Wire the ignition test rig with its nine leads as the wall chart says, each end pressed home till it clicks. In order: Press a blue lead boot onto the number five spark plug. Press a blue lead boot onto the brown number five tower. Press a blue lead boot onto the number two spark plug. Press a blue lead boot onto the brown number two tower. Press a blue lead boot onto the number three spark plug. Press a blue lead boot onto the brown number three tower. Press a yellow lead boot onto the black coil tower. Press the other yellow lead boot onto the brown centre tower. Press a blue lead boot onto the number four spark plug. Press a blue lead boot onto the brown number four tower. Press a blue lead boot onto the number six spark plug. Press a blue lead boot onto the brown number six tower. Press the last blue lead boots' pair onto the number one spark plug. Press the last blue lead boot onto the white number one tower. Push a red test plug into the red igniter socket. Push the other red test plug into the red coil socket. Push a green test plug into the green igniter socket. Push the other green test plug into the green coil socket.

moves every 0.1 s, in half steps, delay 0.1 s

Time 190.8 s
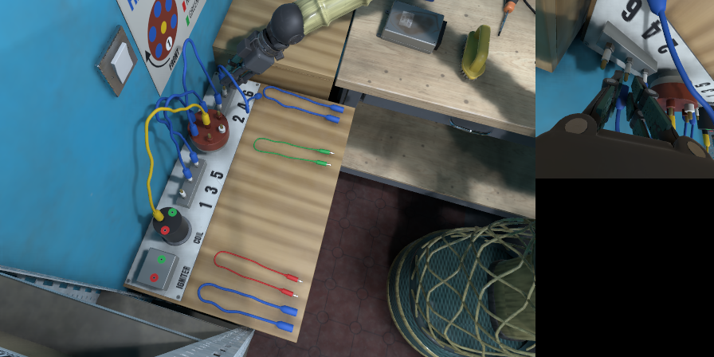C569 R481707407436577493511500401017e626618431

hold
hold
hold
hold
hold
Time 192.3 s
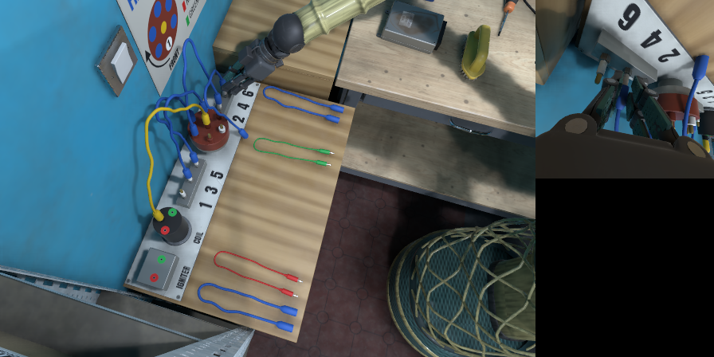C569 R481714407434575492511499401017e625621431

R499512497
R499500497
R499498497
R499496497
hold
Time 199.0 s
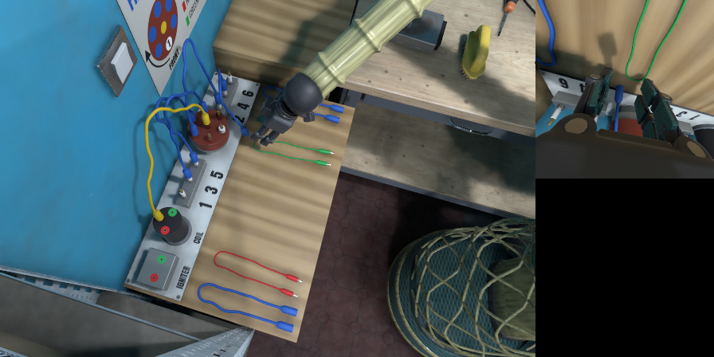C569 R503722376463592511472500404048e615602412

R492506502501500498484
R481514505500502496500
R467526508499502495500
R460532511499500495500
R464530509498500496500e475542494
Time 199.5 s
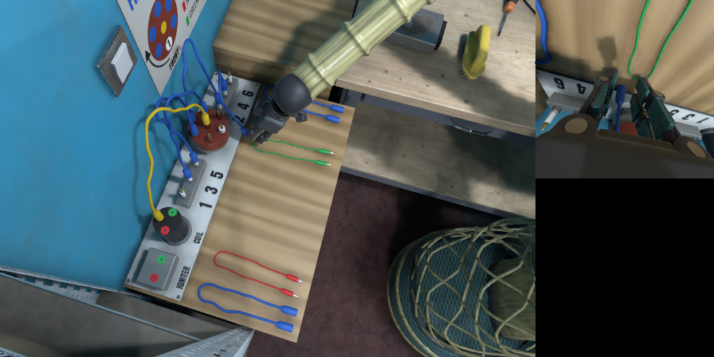C569 R498726378466593511471500404032e612606411

R476522504e483530497
R489512503e492514498
Re497504498
hold
R500500500
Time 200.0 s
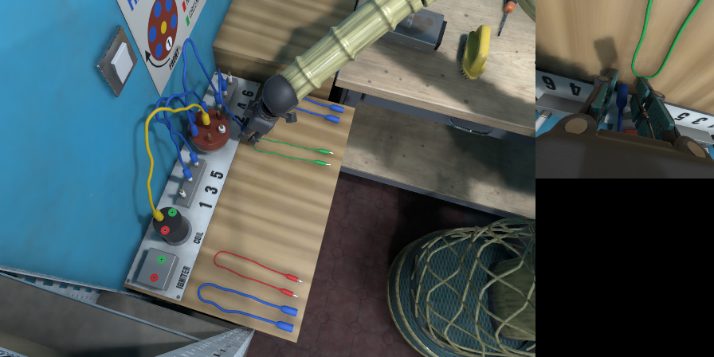C569 R494730379467594510471500404032e608612410

hold
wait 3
R498502499
hold
hold
R500502500502500501468
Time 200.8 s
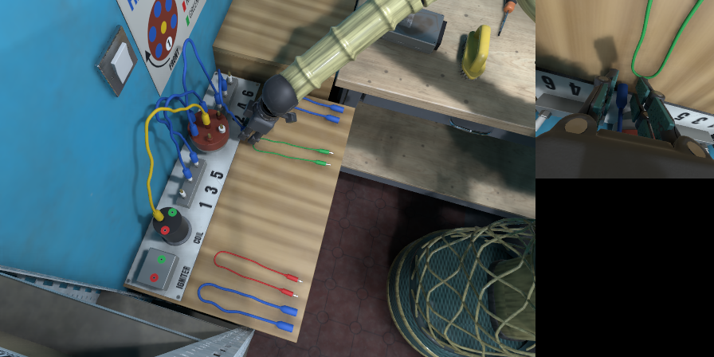C569 R494730379467594509471500404032e608613410

hold
hold
hold
R500496500
R498476499
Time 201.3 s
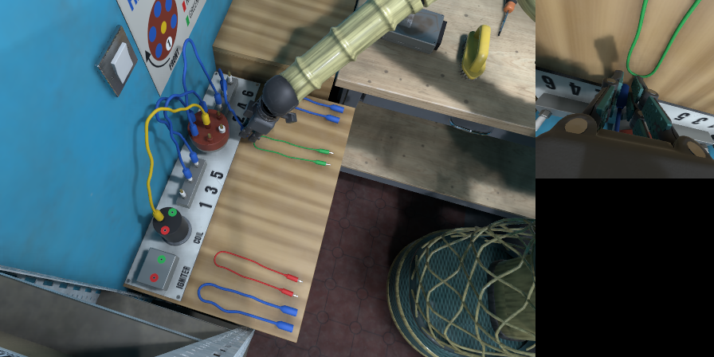C569 R494730379466594510471500404017e608612409

R499446495501500503500e514474504
R499414478503500511500e523448497
R497394463506500520500e527424483
R494390452508500526500e525416471
R488398446508500526500e520424463
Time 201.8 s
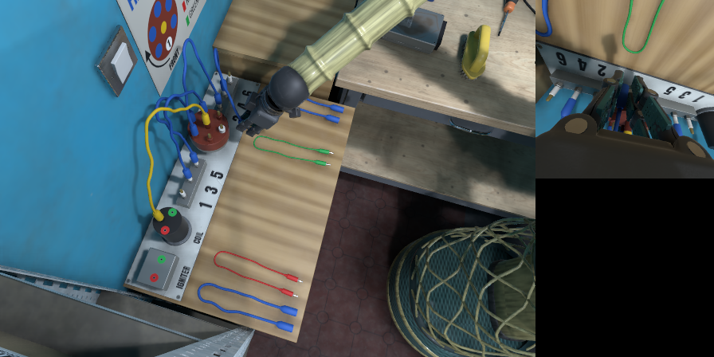C569 R493711374457589513472500404017e612602408

R470422437506500520500e499452452
R450450437503500511500e475484445
R435482456e463512454
R433498483e461528467
R444504503e469532481
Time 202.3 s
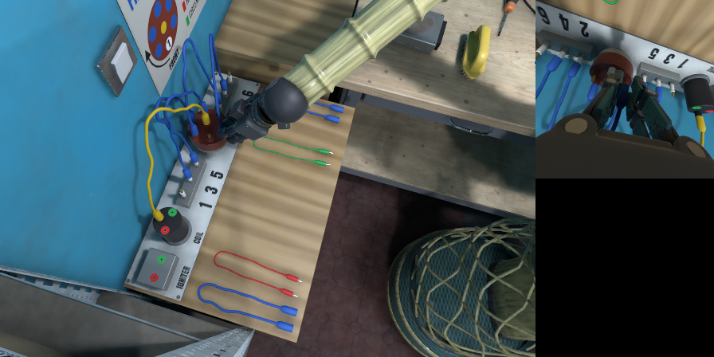C569 R479696361447583516471500404017e607594395

R459506510501500503500e477528491
R477504507
R492500502
hold
R500500500
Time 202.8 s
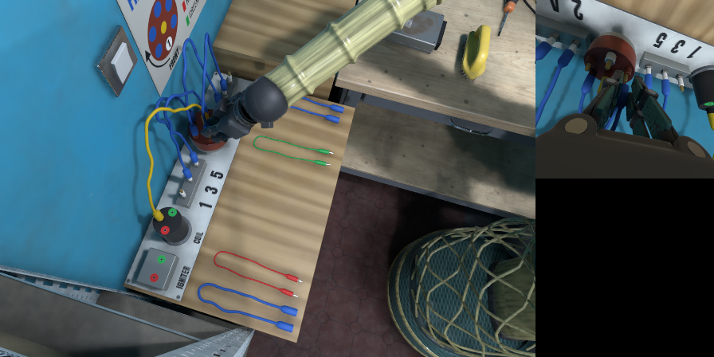C569 R473697362446583516471500404017e604598394

hold
hold
hold
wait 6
R501500498
R503508499
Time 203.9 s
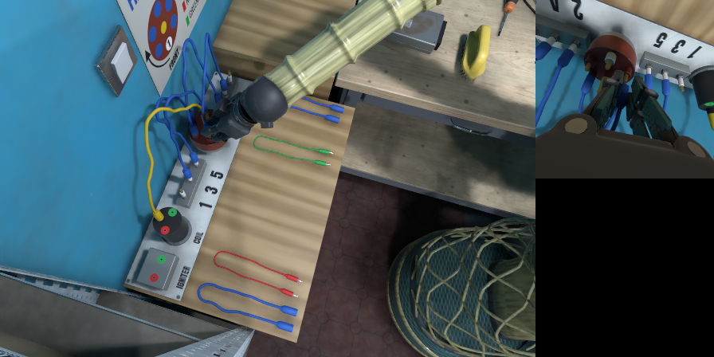C569 R473697362446583516471500404017e604598394

R502516501498500499500
R500522500
R500524500
R501524498
R501526498
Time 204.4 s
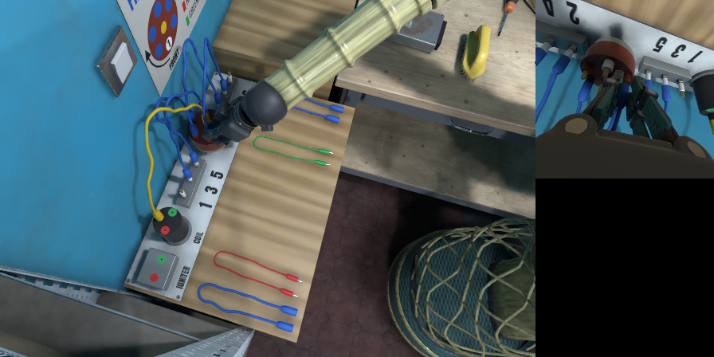C569 R473702362446583515471499404017e603600393

R500528500
R500532500
R500528500
R500522500e496516507
R500512500
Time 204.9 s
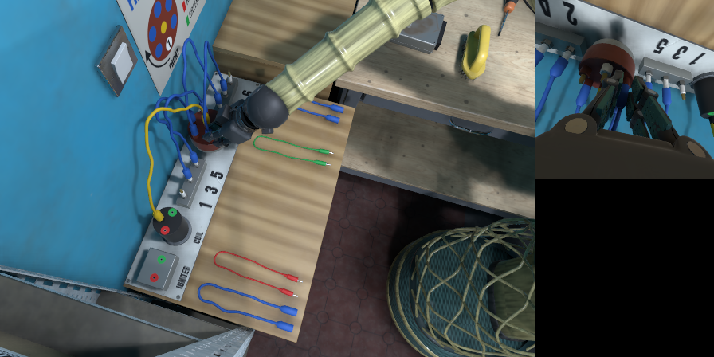C569 R473704362445582516471499404017e602600392

R500500500
R500498500
R501496498
hold
hold
R501496498500500500510
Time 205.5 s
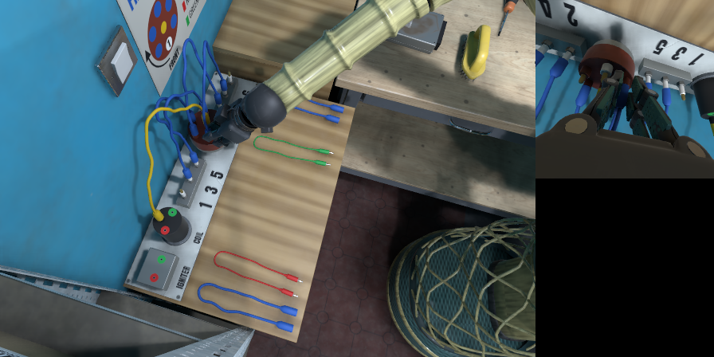C569 R473703362447583515471499404017e603601393

R503496499500500500509
hold
hold
R504500498
R512496496
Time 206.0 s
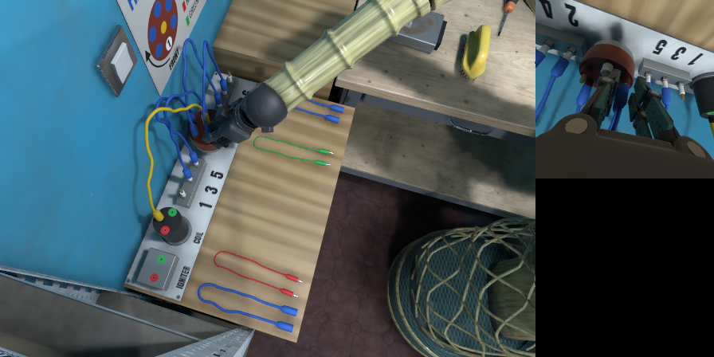C569 R474703362447583515471499404026e603600393

R527490493
R545484488e525470513
R563482482499500497500e532464517
R572478481499500495500e537460520
R572478481498500492500e535464519
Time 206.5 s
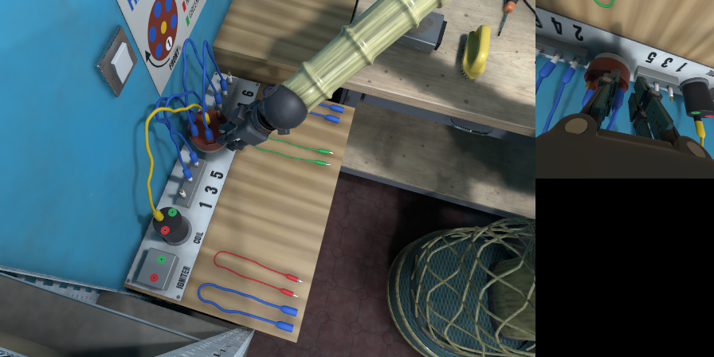C569 R485700359447584515471499404026e608594396

R564482483497500489500
R544488489
R519494495499500495500
hold
hold
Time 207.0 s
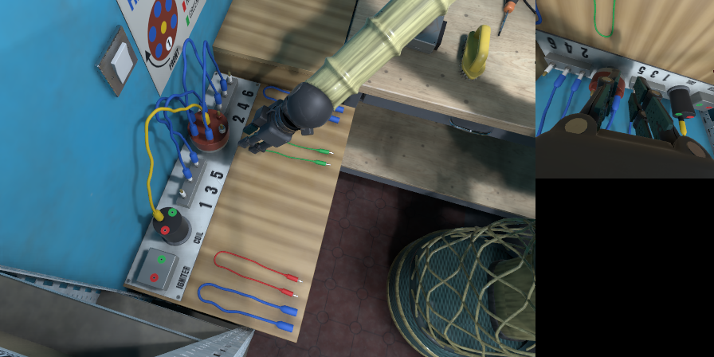C569 R496696355452587513471499404026e615587399

hold
R501500498
hold
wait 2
R510502506499500495538
R524508515497500486500
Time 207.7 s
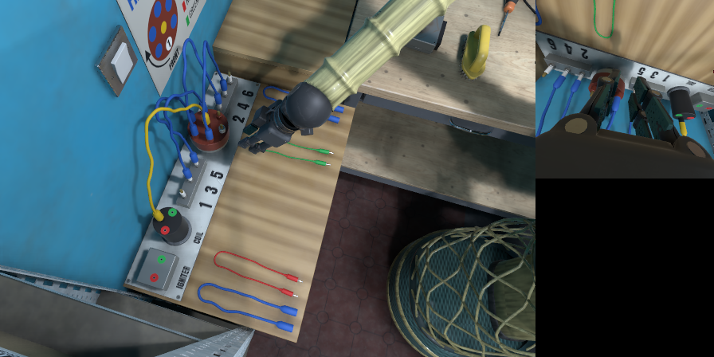C569 R497696355453587513471499404026e614587399

R547516531493500473500e516526547
R567524548490502459500e520542564
R583530560485502448500e521550569
R593534566482502440500e519554565
R599536567482502437500e514556558
